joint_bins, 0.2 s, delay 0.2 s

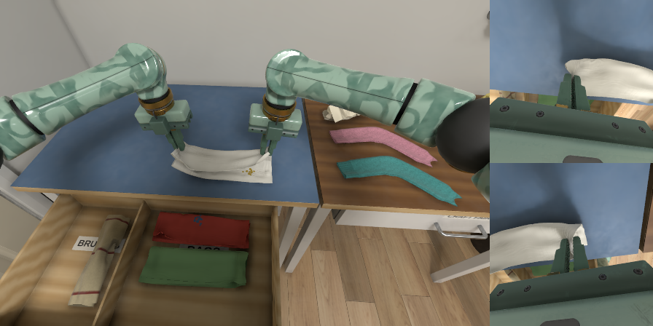R joints 95 10 -91 68 117 -97 87, 578 -14 861, 0 10 -99, 1 -99 -10, 8. L joints 84 39 -73 85 116 -110 80, 572 214 863, 0 -11 -99, 2 -99 11, 3. Torso joints 250. Base. Head 5 50. Camera 181 7 1279, 64 6 -77, 9 -100 0

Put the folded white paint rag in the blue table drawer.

129 129 128 130 129 127 129 15 130 129 127 130 130 127 130 9 128 128 128 128 128 128
